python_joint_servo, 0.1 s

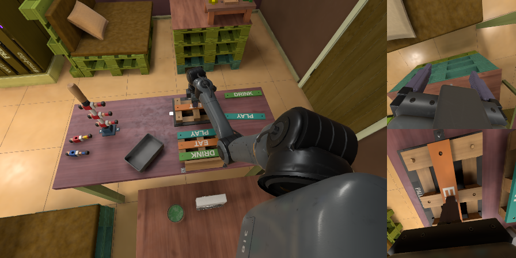R joints 12 13 49 82 -6 -100 -71, 367 -621 66, 1 0 -100, -44 90 -1, 0. L joints 32 0 0 68 3 -100 -2, 609 250 111, 0 0 -100, 0 -100 0, 94. Torso joints 473. Base. Head -71 60. Camera 182 -63 829, 16 -47 -87, -94 -33 0
right.servo_j([0.218, 0.228, 0.859, 1.429, -0.102, -1.738, -1.236])
right.gripper.move(0.000)
left.servo_j([0.564, 0.006, -0.006, 1.185, 0.045, -1.749, -0.042])
left.gripper.move(0.094)
torso.move(0.473)
base.move(0.000, 0.000, 0.000)
head.move(-1.235, 1.054)

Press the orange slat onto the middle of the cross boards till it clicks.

right.servo_j([0.205, 0.216, 0.862, 1.423, -0.102, -1.716, -1.236])
right.gripper.move(0.001)
left.servo_j([0.561, 0.007, -0.005, 1.190, 0.044, -1.752, -0.043])
